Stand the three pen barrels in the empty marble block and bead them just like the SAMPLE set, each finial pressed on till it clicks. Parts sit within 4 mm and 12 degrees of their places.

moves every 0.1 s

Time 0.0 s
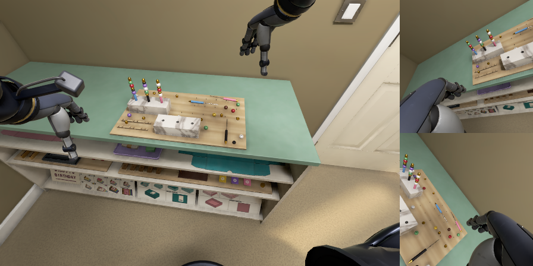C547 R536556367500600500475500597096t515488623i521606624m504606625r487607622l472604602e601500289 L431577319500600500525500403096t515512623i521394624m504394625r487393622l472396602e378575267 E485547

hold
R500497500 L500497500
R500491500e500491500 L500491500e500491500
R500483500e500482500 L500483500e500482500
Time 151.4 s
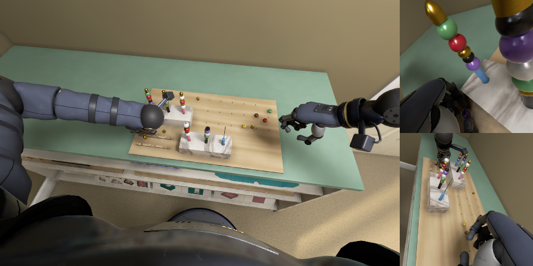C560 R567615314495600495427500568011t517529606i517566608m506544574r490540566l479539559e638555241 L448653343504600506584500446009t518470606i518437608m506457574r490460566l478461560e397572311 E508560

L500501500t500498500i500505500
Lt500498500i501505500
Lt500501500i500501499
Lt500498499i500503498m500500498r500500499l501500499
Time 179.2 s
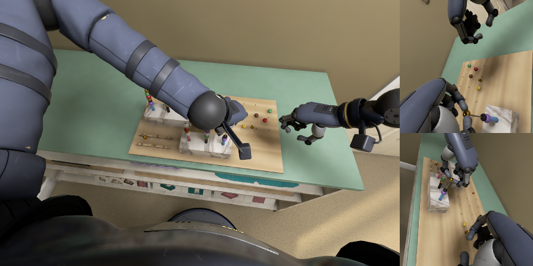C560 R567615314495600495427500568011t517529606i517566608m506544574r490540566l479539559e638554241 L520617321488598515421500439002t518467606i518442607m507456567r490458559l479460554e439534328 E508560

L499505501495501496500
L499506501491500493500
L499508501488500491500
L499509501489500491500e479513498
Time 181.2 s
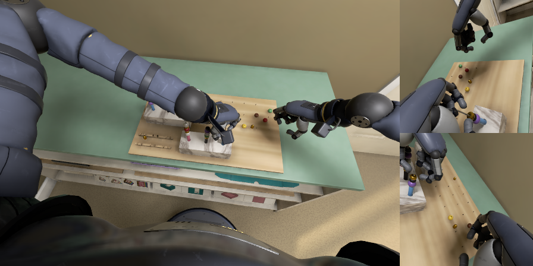C560 R567626327493600496452500588015t517526606i517568608m506544574r490540566l479539559e636559251 L520624322504600495420500439010t518471607i518436608m507457569r490458561l478460555e426543327 E508560

R499520523501517499500 L492482505i500499500m499500504l501502503
R499519524501517500500 L488476502500501500500m500500503r500500502e487476492
R499519524500517500500 L473476502500503500500m500500502r500500502l500500502e471474485
R499519523500517500500 L457480504500504500500e455477477
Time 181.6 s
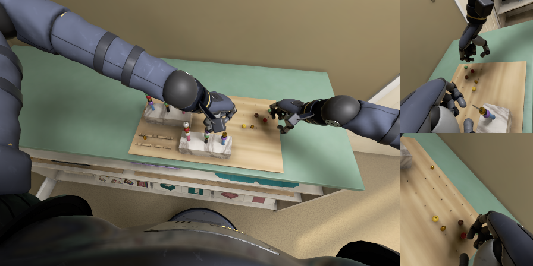C560 R567634337493600498476501597015t517526606i517568608m506544574r490540566l479539559e632565261 L513615324504600495419500441010t518471606i518435608m506457574r490458564l479462558e417534323 E508560

R499519523501518499500 L448484505500504500500r500500502e447480470
R498519523501518499500 L445485505499503500500r500501501l500499501e444489464
R499519522500516500500 L445486505499503500500r500501501e440505458
R500517519500514500500 L446488505500504501500e440518454
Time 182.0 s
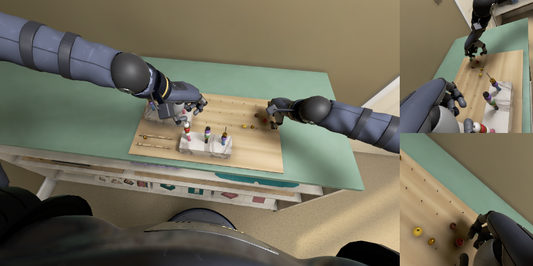C560 R567643347493600499502501600015t517526606i517568608m506544574r490540566l479539559e627572270 L490608326505600494417501445010t518471606i518435608m506457574r490459565l478461559e393531308 E508560

R500512514501511500500 L445494505500504501500e446526451
R499508509501507499500 L445499505499504501500e454530450
R500504505500504499500 L444506505499504501500
R500501501500501500500 L445511505500504501500
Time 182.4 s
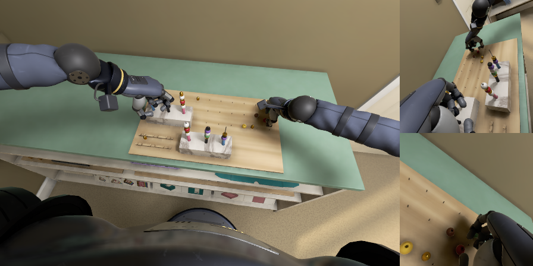C560 R567647352493600501514500599015t517526606i517568608m506544574r490540566l479539559e623576274 L466608328504600494414500450010t518471606i518435608m506457574r490459566l478461560e373543286 E508560

L449515505500503501500
L454516504500503501500
R500500500 L464513503
L476509503500502500500
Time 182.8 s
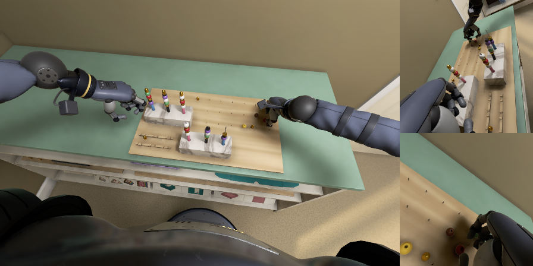C560 R567647352493600501513500599015t517526606i517568608m506544574r490540566l479539559e623576274 L447614330504600494412500453010t518471606i518435608m506457574r490459566l478461560e366550271 E508560

L489505502
L497501501
hold
hold
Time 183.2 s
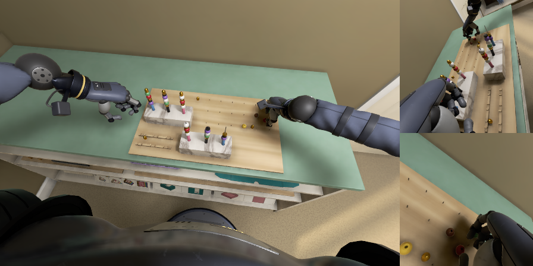C560 R567647352493600501513500599015t517526606i517568608m506544574r490540566l479539559e623576274 L444615331504600494411500454010t518471606i518435608m506457574r490459566l478461560e365551269 E508560

R500505500
R501509500
R501511500
R501511500t500504500i500496500
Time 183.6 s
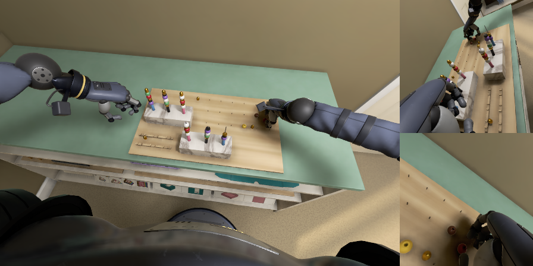C560 R567650352493600501513500599015t517526606i517568608m506544574r490540566l479539559e623577274 L444615331503600494411500454010t518471606i518435608m506457574r490459566l478461560e365551269 E508560

R500510500t500505500i500495500e498501502
R500508500i500495500
Ri501495500
Rt500501500i501495500
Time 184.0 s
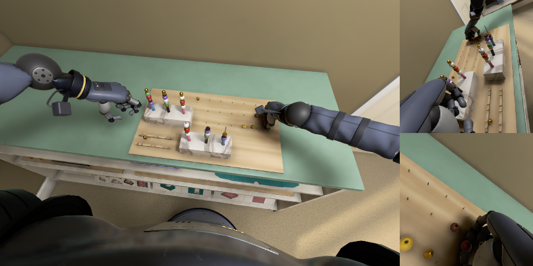C560 R567654352493600501513500599007t518531606i518562608m506544574r490540566l479539559e622578274 L444615331503600494411500454010t518471606i518435608m506457574r490459566l478461560e365551269 E508560

R500500500t500502500i501495500
Rt500499500i500499500
Rt500501499i500498498m500500499
Rt500504498i500496497m500500497r500500497l500501498
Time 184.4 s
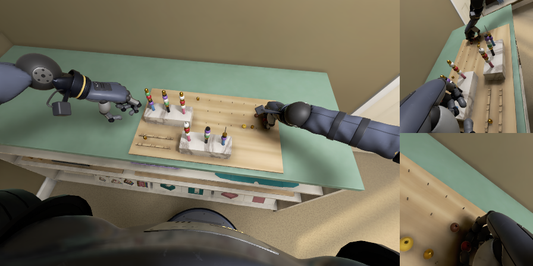C560 R567654352493600501513500599007t517530606i518560608m506544574r490540566l479539559e622578274 L444615331503600494411500454010t518471606i518435608m506457574r490459566l478461560e365551269 E508560

R500499500t501506497i501495497l501500497
R499492499m500500497r500500497l501500497
R498485499t500505498i501493498m500500497r500500497l501500498
R494483496500497500500m500500497r500500497l500500498
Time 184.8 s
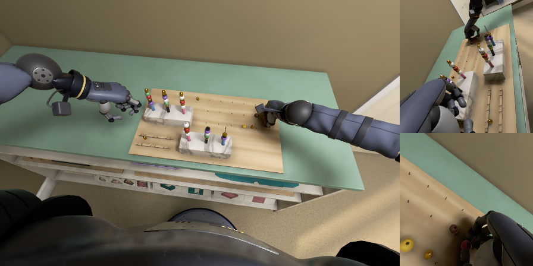C560 R566651352493600501513500599004t518533605i518560608m506544570r490540562l479539556e622577274 L444615331503600494411500454010t518471606i518435608m506457574r490459566l478461560e365551269 E508560

R488483492500493500500i501493497m500500497r500500497l500500498
R478479485500489500500m500500497r500500497l500500498
R469473479500484500500
R464470476500482500500m500500497r500501498l500501498
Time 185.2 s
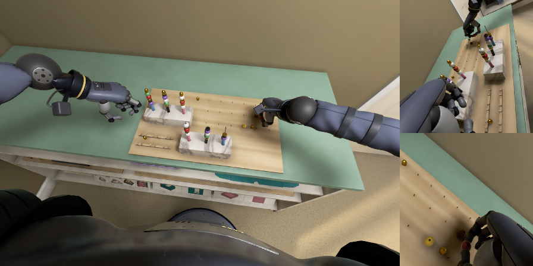C560 R557641346493600500497500600004t518533606i518559608m506544566r490540558l479539553e624573273 L444615331503600494411500454010t518471606i518435608m506457574r490459566l478461560e365551269 E508560

R463469475500482500500e501484506
R463469475499481500500
R464469475499481500500m500501498r499501499l500501499
R463469475500481501500
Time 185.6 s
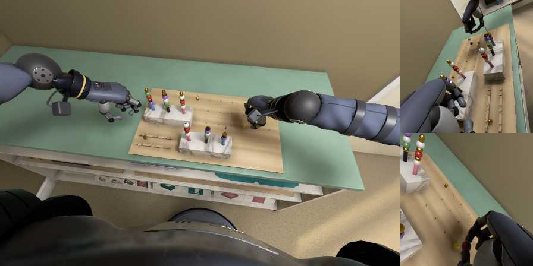C560 R541628335494600498470500595004t518533606i518559608m506544563r490541557l479540552e624567277 L444615331503600494411500454010t518471606i518435608m506457574r490459566l478461560e365551269 E508560

R463470475500481501500
R465471476499482500500r500501499l500501499
R468473479499484500500
R476479484499488500500
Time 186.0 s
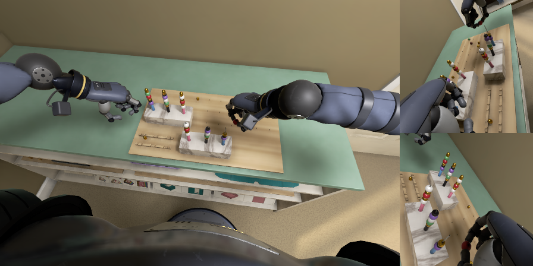C560 R526615325495600496445500584004t518533606i518559608m506545562r490542556l478542551e620562283 L444615331503600494411500454010t518471606i518435608m506457574r490459566l478461560e365551269 E508560

R484487490500492500500
R492494494
R498498498500499501500
hold
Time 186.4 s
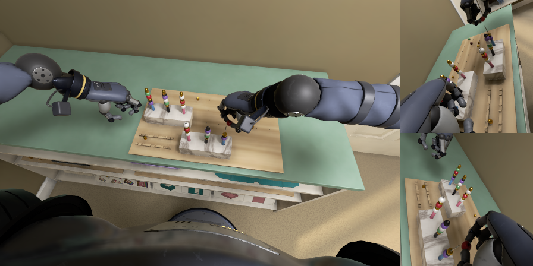C560 R522611322495600496439500580004t518533606i518559608m506545562r490542556l478542550e618560285 L444615331503600494411500454010t518471606i518435608m506457574r490459566l478461560e365551269 E508560

hold
R497503501
R493507500
R494509500e495503505
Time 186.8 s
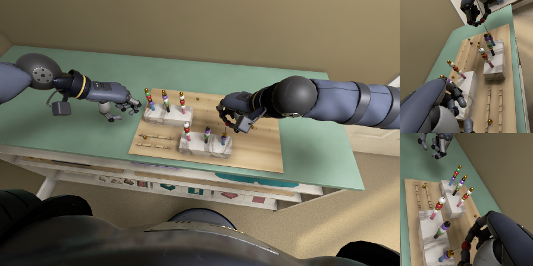C560 R520613322494600496440500580004t518533606i518559608m506545562r490542556l478542550e617561286 L444615331503600494411500454010t518471606i518435608m506457574r490459566l478461560e365551269 E508560

R498508499
R501506499
R501506499
R501511499
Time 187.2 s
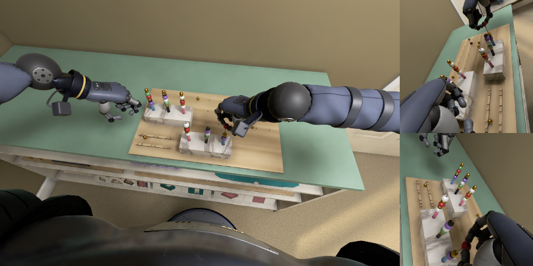C560 R520616322494600496439500580004t518533606i518559608m506545562r490542556l478542550e617563287 L444615331503600494411500454010t518471606i518435608m506457574r490459566l478461560e365551269 E508560

R501516498
R501518497
R501516498
R501510499
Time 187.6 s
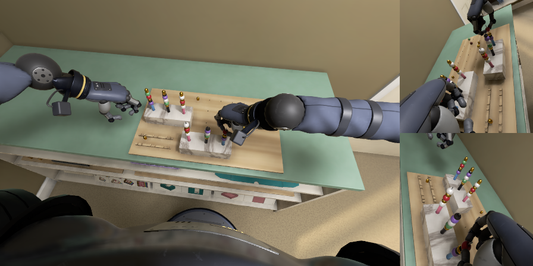C560 R520623321494600496439500580004t518533606i518559608m506545562r490542556l478542550e617567285 L444615331503600494411500454010t518471606i518435608m506457574r490459566l478461560e365551269 E508560

hold
hold
hold
hold
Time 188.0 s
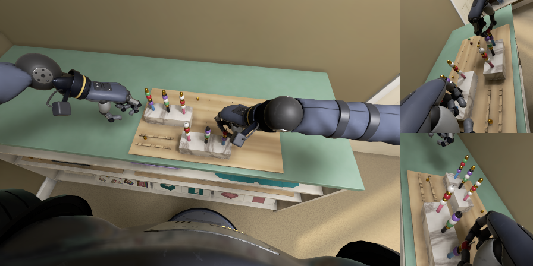C560 R521624321494600496439500580004t518533606i518559608m506545562r490542556l478542550e617568285 L444615331503600494411500454010t518471606i518435608m506457574r490459566l478461560e365551269 E508560

Rt500503499i501495498
Rt500501500i500499500
Rt500499500i500501500
Rt500497501i500502500
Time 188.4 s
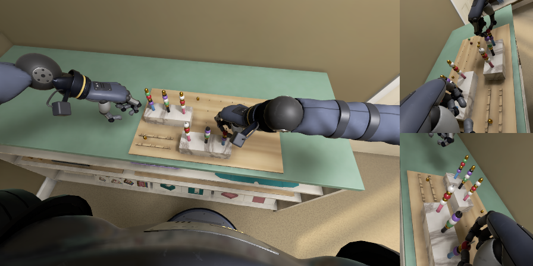C560 R521624321494600496439500580005t517532607i518561609m506545562r490542556l478542550e617568285 L444615331503600494411500454010t518471606i518435608m506457574r490459566l478461560e365551269 E508560

Rt500496500i500503499
Rt500495500i499506499m500500501r500500501l500500501
Rt500497499m500499506r500500503l500498504
Rr500499504l501497504
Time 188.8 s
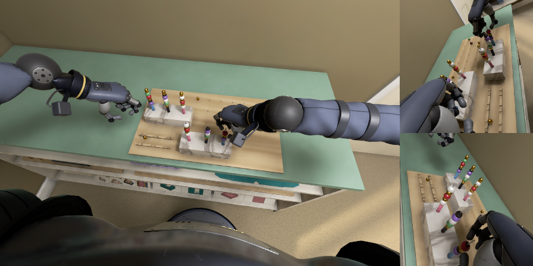C560 R521624321494600496439500580013t518527606i517567608m506544566r490542558l478540553e617568285 L444615331503600494411500454010t518471606i518435608m506457574r490459566l478461560e365551269 E508560

Rm500500506r500498507l500499504
Rm500500506r500500504l501500502
R501499500i500499500m500500505r500500503l501500502
R502497501r500500502
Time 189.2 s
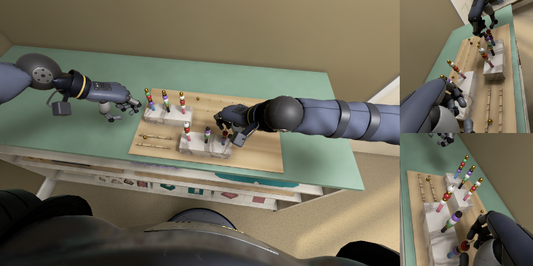C560 R521624321494600496439500580013t518527606i517567608m506544573r490541563l479540556e617567285 L444615331503600494411500454010t518471606i518435608m506457574r490459566l478461560e365551269 E508560

R504494503r500499503l500500502
R505490504m500500501r500500502l500500502
R508491507t500499501i500502500r500500501
R514500512l500500501
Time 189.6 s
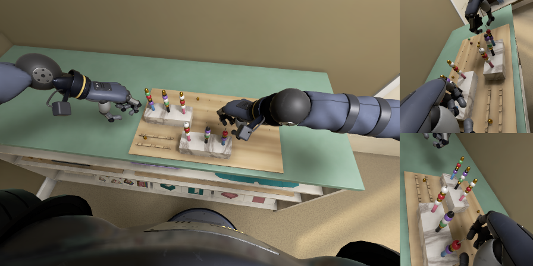C560 R523621323494600496439500580014t518527606i517567608m506544574r490541566l479539558e619565284 L444615331503600494411500454010t518471606i518435608m506457574r490459566l478461560e365551269 E508560

R521509517t500499500i500501500l500500501
R528514522e510495488
R532517525
R533518527
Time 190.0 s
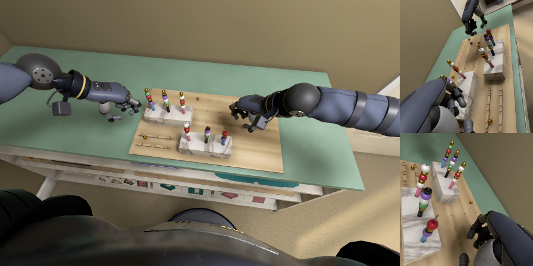C560 R536627333494600496439500580015t518526606i517568608m506544574r490541566l478539559e623563279 L444615331503600494411500454010t518471606i518435608m506457574r490459566l478461560e365551269 E508560

R533518527
R533517527
R533517527
R533517527
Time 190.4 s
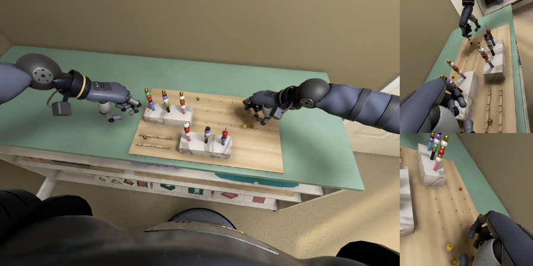C560 R550635345494600496439500580015t518526606i517568608m506544574r490541566l478539559e625564276 L444615331503600494411500454010t518471606i518435608m506457574r490459566l478461560e365551269 E508560

R533518526
R532518526
R532517527
R532517527
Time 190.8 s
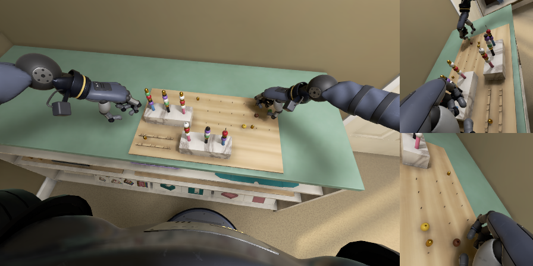C560 R564642357494600495439500580015t518526606i517568608m506544574r490541566l478539559e623567277 L444615331503600494411500454010t518471606i518435608m506457574r490459566l478461560e365551269 E508560

R530516524
R523512519
R515508513
R508504506
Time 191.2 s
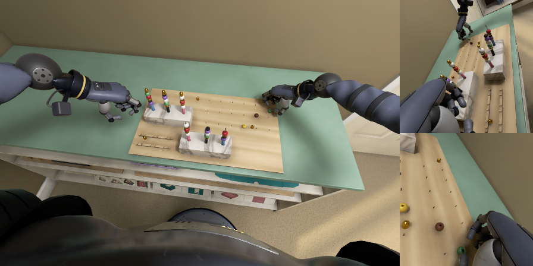C560 R573647364494600495439500580015t518526606i517568608m506544574r490541566l478539559e620572279 L444615331503600494411500454010t518471606i518435608m506457574r490459566l478461560e365551269 E508560

hold
hold
R500505499
R500509500
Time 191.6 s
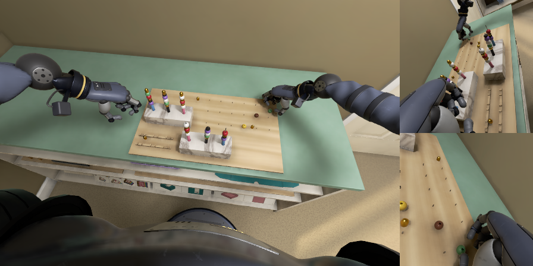C560 R573649364494600496439500580015t518526606i517568608m506544574r490541566l478539559e620572280 L444615331503600494411500454010t518471606i518435608m506457574r490459566l478461560e365551269 E508560

R500511500e497502503
R500510500t500504500i500495500
R500509500t500505500
R500508500i501495500
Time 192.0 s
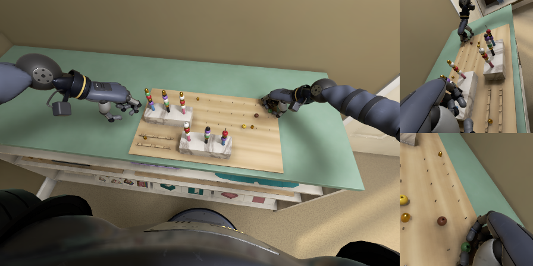C560 R574653364494600496439500580009t518530606i518564608m506544574r490541566l478539559e619574280 L444615331503600494411500454010t518471606i518435608m506457574r490459566l478461560e365551269 E508560

R500504500i501495500
Rt500501500i501495500
Rt500502500i500497500
Rt500500499i500498498
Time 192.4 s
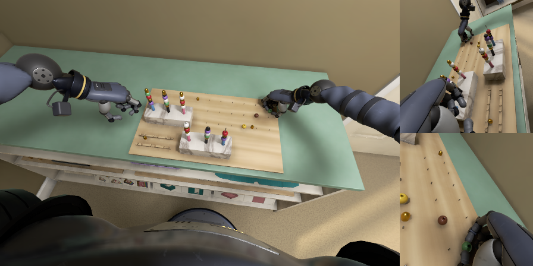C560 R573654364494600496439500580006t517531607i518560609m506544574r490541566l478539559e619574280 L444615331503600494411500454010t518471606i518435608m506457574r490459566l478461560e365551269 E508560

Rt500502498i500497497m500500498r500500498l501500499
Rt501504498i501495497m500500497r500500497l501500497
R500499500m500500497r500500497
R499493500t501505498i501494498m500500497r500500497l501500497
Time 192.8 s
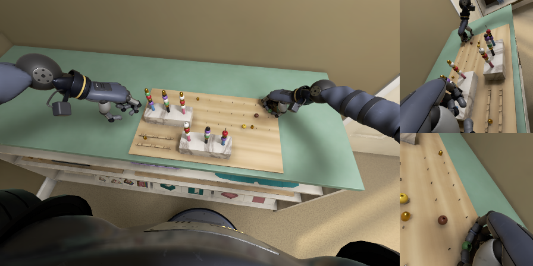C560 R573653364494600496439500580005t518532606i518560607m506544571r490541563l479539557e619574280 L444615331503600494411500454010t518471606i518435608m506457574r490459566l478461560e365551269 E508560

R498486499t500505498m500500497r500500497
R492483494i501493498m500500497r500500497l500500498
R485482487m500500497r500500497l500500498
R477480480
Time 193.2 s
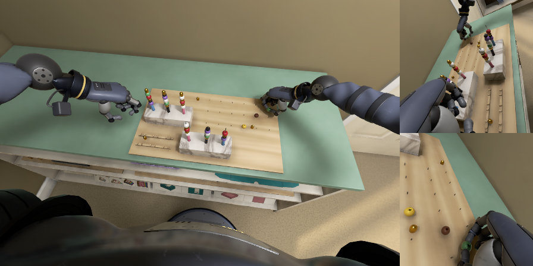C560 R569646360494600496439500580004t518533606i518559608m506544567r490540559l479540554e621570279 L444615331503600494411500454010t518471606i518435608m506457574r490459566l478461560e365551269 E508560

R470476475m500500497r500501497l500501498
R466475472
R464474471i501493496m500500497e504483499
R464474471499500500500m500501498r499501499l500501499e502488500
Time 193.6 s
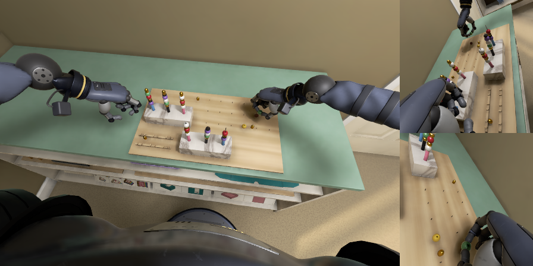C560 R556636350495600496439500580004t518533606i518559608m506544564r490541557l479540552e624563277 L444615331503600494411500454010t518471606i518435608m506457574r490459566l478461560e365551269 E508560

R464474472e501491501
R464474471
R464474471
R464474471
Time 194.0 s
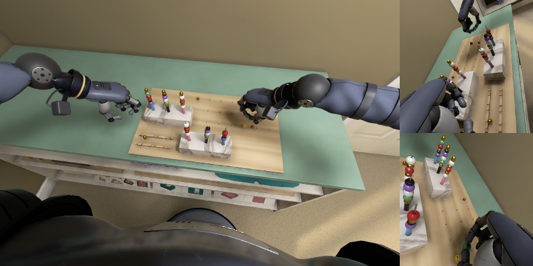C560 R538623336495600496440500580004t518533606i518559608m506545563r490542556l478541551e624560278 L444615331503600494411500454010t518471606i518435608m506457574r490459566l478461560e365551269 E508560

R464474471
R466476473
R469478475
R476483481
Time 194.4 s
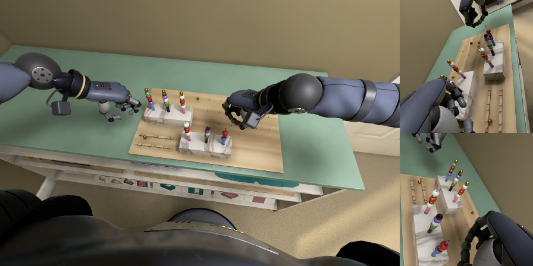C560 R524613325495600496440500580004t518533606i518559608m506545563r490542556l478541551e620558284 L444615331503600494411500454010t518471606i518435608m506457574r490459566l478461560e365551269 E508560

R485489488
R493495494
hold
hold
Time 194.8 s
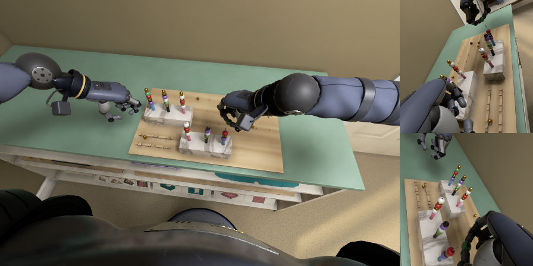C560 R522611322495600496440500580004t518533606i518559608m506545563r490542556l478541551e618557286 L444615331503600494411500454010t518471606i518435608m506457574r490459566l478461560e365551269 E508560

hold
R496504497
R494508495
R495509496e498502503
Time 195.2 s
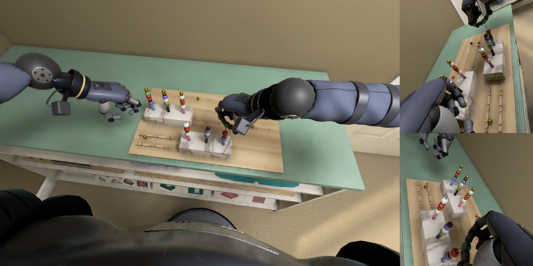C560 R520613321495600495439500580004t518533606i518559608m506545563r490542556l478541551e617559287 L444615331503600494411500454010t518471606i518435608m506457574r490459566l478461560e365551269 E508560

R499508499
R501507500
R501507500
R502510500
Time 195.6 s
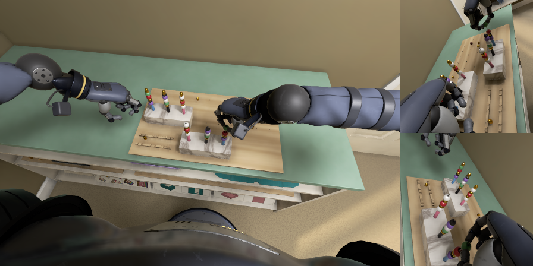C560 R520616321495600496439500580004t518533606i518559608m506545563r490542556l478541551e617560287 L444615331503600494411500454010t518471606i518435608m506457574r490459566l478461560e365551269 E508560

R502513499
R502509499
hold
R500500500
hold
Rt500503499i501495498r500501499
